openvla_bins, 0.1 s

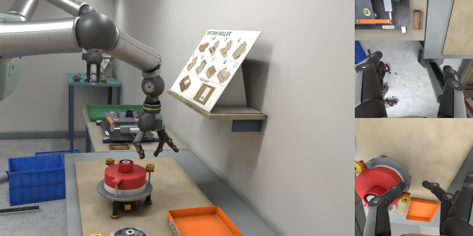R -96 120 1191, -7 97 24, 82 -8 57, 36, tips 0 -28 145, 23 103 129, 0 26 146, -23 97 134. L -395 -170 1635, -8 97 23, 24 24 -94, 126, tips 0 76 145, 23 -74 147, 0 -74 147, -23 -74 147. Base. Camera 572, 8 -97 -23

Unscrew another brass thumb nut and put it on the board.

130 128 115 126 159 135 73 128 128 128 128 128 128 128 128 128 128 128 128 128 128 128 128 128 128 255 128 128 128 128 128 128 128 128 128 128 128 128 128 128 128
